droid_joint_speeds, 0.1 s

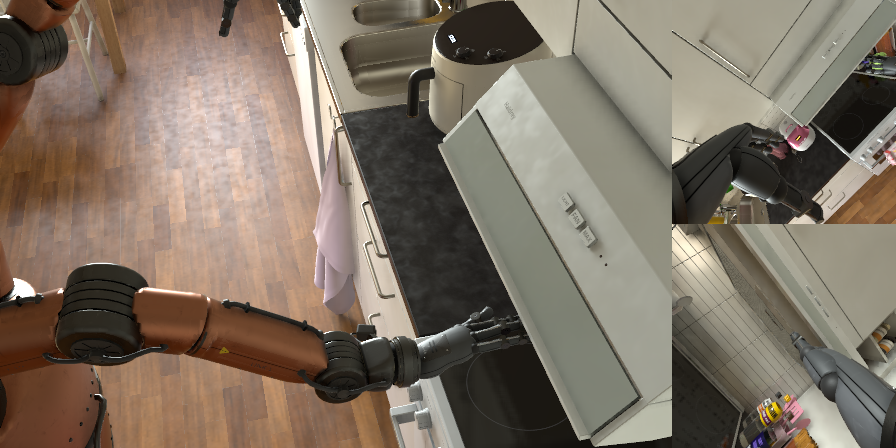R joints 8 56 -7 68 -19 -27 1, 781 -266 1250, 69 0 -72, 72 -1 69, 23, tips 47 87 62, 22 118 85, 4 129 85, -15 122 82. L joints -26 37 -2 26 -29 88 12, 559 107 1601, 0 0 -100, -100 0 0, 81, tips 13 10 103, 18 -89 104, 3 -89 105, -11 -90 102. Torso joints 349. Camera 497 -1006 2179, 10 75 -65, 98 -19 -7

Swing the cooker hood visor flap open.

[-0.01, -0.03, 0.00, 0.03, 0.00, 0.00, 0.00, 0.71, 0.000, 0.000, 0.000, 0.000, 0.000, 0.000, 0.000, 0.000, 0.000, 0.000, 0.000, 0.000, 0.00, -0.01, 0.00, 0.01, 0.00, 0.00, 0.00, 0.00, 0.000, 0.000, 0.000, 0.000, 0.000, 0.000, 0.000, 0.000, 0.000, 0.000, 0.000, 0.000, 0.000]
